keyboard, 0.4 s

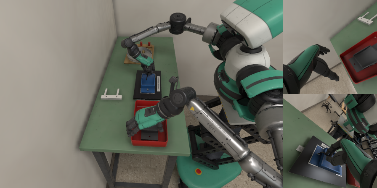R 30 622 806, 6 99 -8, 99 -7 -14, 0, tips 16 38 124, 24 54 125, 7 53 126, -10 43 56, -22 41 51. L 8 527 344, 0 100 0, 100 0 -8, 96, tips 15 10 124, 21 -102 125, 4 -104 125, -12 -104 121, -28 -102 104. Base. Camera 695, -1 71 71, 100 2 0

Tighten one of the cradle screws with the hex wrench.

R> a4 r1 w1 e7
